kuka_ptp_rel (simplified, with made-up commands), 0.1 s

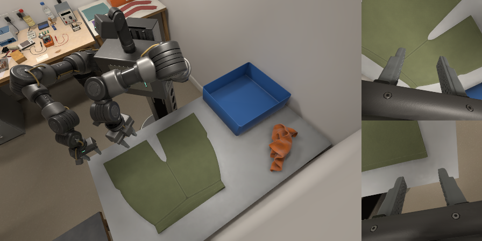R joints 120 7 -123 92 -60 29 -52, 546 -90 151, 0 0 -100, 72 -69 0, 50. L joints 141 13 -119 102 -72 44 -108, 480 148 309, 1 9 -100, -99 16 1, 50. Torso joints 634. Camera 739 509 996, -49 -21 -85, -26 96 -9

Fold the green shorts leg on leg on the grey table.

R: PTP_REL {A1 -0.26, A2 -0.06, A3 -0.07, A4 -0.07, A5 0.09, A6 -0.21, A7 0.00}
L: PTP_REL {A1 -1.43, A2 0.96, A3 -0.38, A4 -1.16, A5 0.19, A6 -0.89, A7 2.35}
